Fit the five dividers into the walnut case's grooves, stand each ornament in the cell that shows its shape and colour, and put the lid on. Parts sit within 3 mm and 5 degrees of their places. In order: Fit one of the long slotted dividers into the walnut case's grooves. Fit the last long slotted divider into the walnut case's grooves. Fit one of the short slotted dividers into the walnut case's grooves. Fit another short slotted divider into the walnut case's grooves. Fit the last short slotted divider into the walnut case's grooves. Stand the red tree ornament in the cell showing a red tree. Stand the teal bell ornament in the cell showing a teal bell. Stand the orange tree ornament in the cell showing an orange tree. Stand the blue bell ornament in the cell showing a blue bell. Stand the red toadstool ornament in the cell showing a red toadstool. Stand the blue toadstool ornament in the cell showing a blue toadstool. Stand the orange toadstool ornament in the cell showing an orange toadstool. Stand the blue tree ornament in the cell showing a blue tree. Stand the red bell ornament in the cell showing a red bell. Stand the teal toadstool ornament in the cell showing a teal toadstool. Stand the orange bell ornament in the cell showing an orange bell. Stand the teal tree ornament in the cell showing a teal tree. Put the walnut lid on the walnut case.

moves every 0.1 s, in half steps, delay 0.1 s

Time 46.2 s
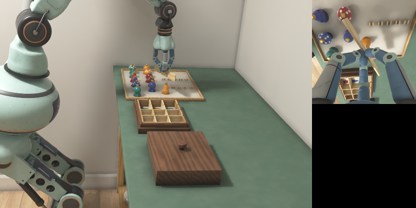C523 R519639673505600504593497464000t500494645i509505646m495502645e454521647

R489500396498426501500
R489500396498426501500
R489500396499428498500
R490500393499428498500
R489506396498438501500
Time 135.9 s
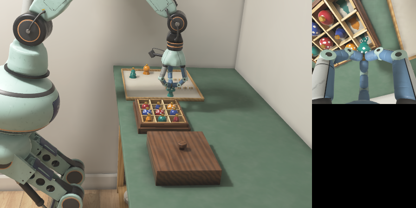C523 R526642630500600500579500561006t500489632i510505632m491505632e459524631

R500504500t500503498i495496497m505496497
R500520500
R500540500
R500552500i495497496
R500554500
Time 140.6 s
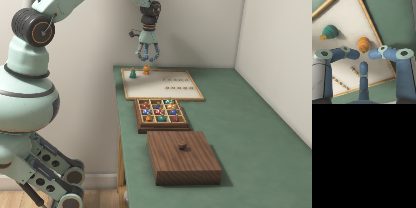C523 R501650737500600500579500561021t500482632i516509632m484509632e454540680

R500532500
R500534500
R500526500
R500514500
hold
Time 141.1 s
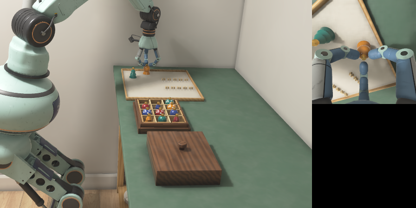C523 R501656737500600500579500561021t500482632i516509632m484509632e456543682

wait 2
Rt500504500i496498500m504498500
hold
Rt500504500i496498500m504498500
Rt500504500i496498500m504498500
Rt500504500i496498500m504498500
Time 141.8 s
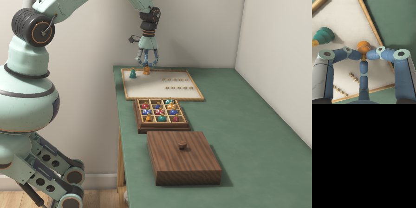C523 R501657737500600500579500561012t500486632i513507632m487507632e456543682

Rt500504500i496498500m504498500
Rt500499500i499500500m501500500
Rt500502498i496498497m504498497
Rt500505496i493496494m507496494
Rt500506496i491495493m509495493
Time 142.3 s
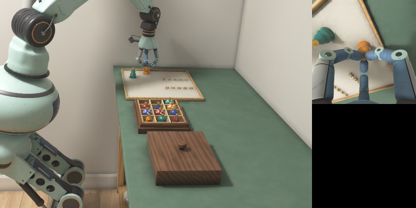C523 R501656737500600500579500561008t500488632i510505632m489506633e456543682

R500490500i492496494
R500470500t500504497i494497496m507496495
R501446494t500503498i495498497m505497497
R502428486
R504432463
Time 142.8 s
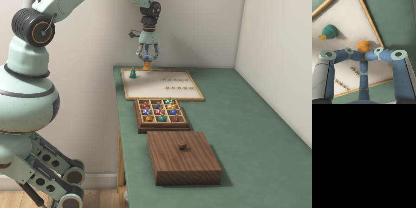C523 R502648736500600501579499561006t500489632i510505632m490506632e454540680

R508450433
R511472410
R511488397
R511498394
R511500394i495497496m506496495
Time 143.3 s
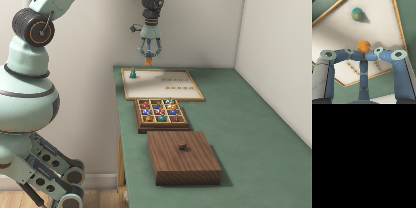C523 R504639717500600501579499561006t500489632i510505632m490506632e451527667

R512500396t500505497i494496495m507496494
R512500396i493496495
R511500394m508496495
R511500394
R512500396i494497496m507496496
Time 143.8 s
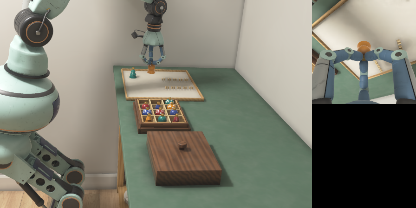C523 R507639689500600501579499561006t500489632i510505632m490505632e450520653

R512500396i493496495m507496495
R511500397497502500500
R511500394
R512498396
R511500397
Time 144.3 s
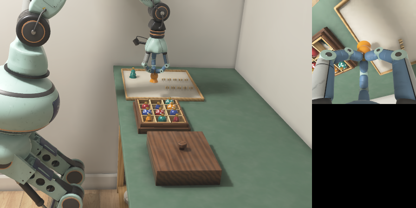C523 R510639657500600500580499560006t500489632i510505632m490505632e449517642

R512502396
R512504399
R509508411
R507516438
R504516466
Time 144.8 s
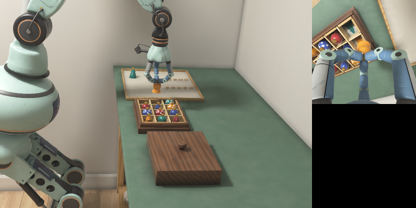C523 R513640631500600500580499560006t500489632i510505632m490505632e450516632

R502508486
hold
hold
hold
R500522500
R502544499
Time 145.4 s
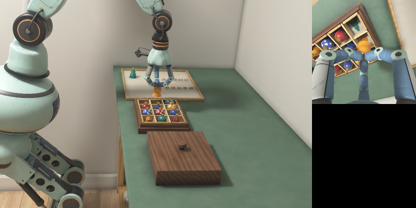C523 R513642628500600500580500560006t500489632i510505632m490505632e451518631

R503554500
R501554502
R498544501
R499528498
R499514498
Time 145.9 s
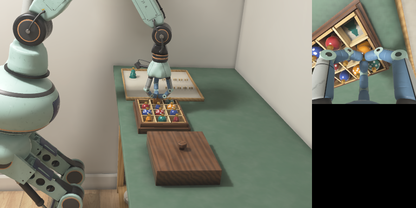C523 R513654628500600500580500560006t500489632i510505632m490505632e459524631

R500504500
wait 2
Rt500503499i496498498m504497498
Rt500500501i499500500m501500500
Rt500498500i502501500m498501500
Rt500496500i504502500m496502500
Rt500494500i505503500m495503500
Rt500494500i505503500
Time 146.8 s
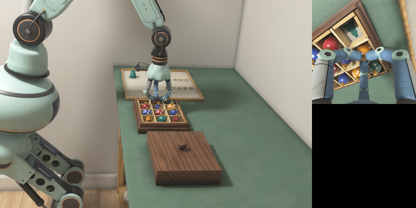C523 R513656628500600500580500560010t500486632i512506632m488506632e460525631

Rt500497500
hold
R500488500
R500466500i500501500
R496456514
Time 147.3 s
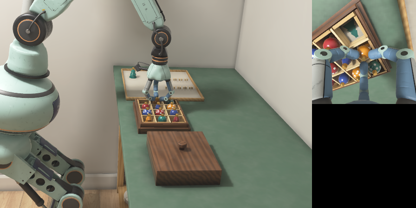C523 R513656628500600500580500560021t500481632i516509632m484509632e460524631

R487464538i500500501
R479476567
R474488589
R470496600
R469498606
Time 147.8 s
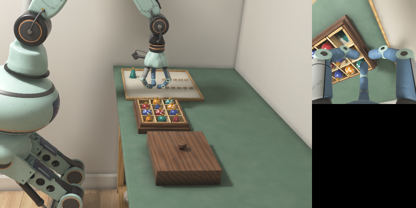C523 R510647641501600499580500560021t500481632i516509633m484509632e453519636

R469500606
R468500604
R468500604
R468500607
R468502604
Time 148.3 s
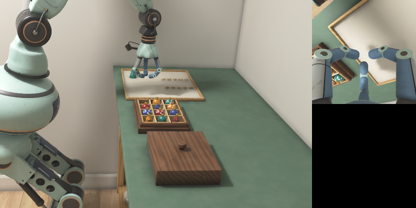C523 R501647670501600499580500560021t500481632i516509633m484509632e449518647

R469500603
R471500605
R468500604
R469502603
R471504602
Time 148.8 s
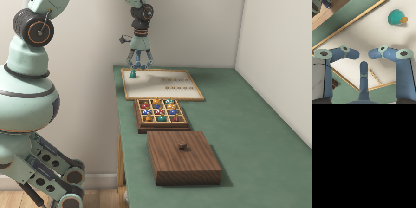C523 R492647699501600499580500560021t500481632i516509633m484509632e448521660

R474508589503498500500
R479514567
R487514538
R495506517
R500502503
